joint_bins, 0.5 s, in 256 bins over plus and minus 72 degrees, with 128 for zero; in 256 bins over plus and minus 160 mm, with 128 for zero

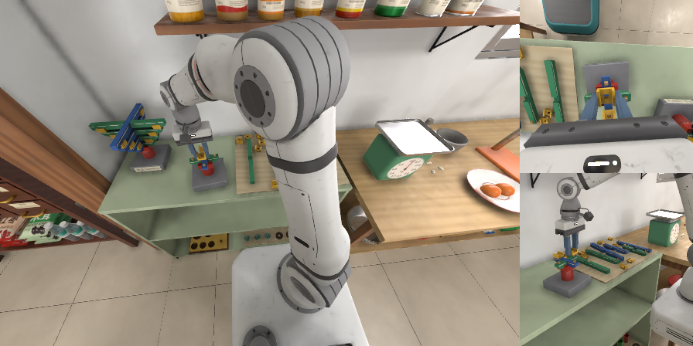R joints -37 17 101 0 62 30, 459 303 164, 1 0 -100, -14 99 0, 29. Torso joints 385. Base. Camera -1 142 610, 62 -7 -78, -11 -99 0

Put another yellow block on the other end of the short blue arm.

127 128 134 128 123 130 0 128 128 128 128
